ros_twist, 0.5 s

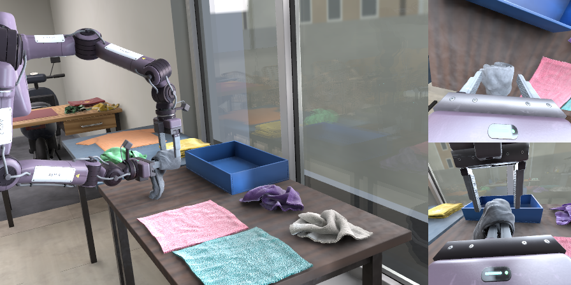R 535 6 122, 98 19 -7, 19 -98 0, 4. L 560 15 153, -1 0 -100, 19 -98 0, 79. Base. Camera 46 -1353 544, 44 87 -25, 88 -47 -8

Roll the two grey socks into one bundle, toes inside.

right_twist: {linear: {x: 0.000, y: 0.000, z: 0.000}, angular: {x: 0.00, y: 0.00, z: 0.00}}
right_gripper: {position: 0.000}
left_twist: {linear: {x: -0.001, y: 0.001, z: -0.065}, angular: {x: 0.00, y: 0.00, z: 0.01}}
left_gripper: {position: 0.045}
cmd_vel: {linear: {x: 0.000, y: 0.000}, angular: {z: 0.000}}
